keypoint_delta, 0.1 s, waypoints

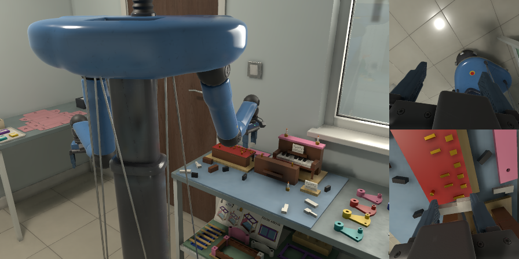R 274 701 1580, 0 100 0, 73 0 68, 55. L -548 754 1468, 0 100 0, 99 0 13, 94. Base. Camera 1563, 0 37 93, 100 1 0

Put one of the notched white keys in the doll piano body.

R496507508509500503490499501 L500500500500499499500499500 B500500500
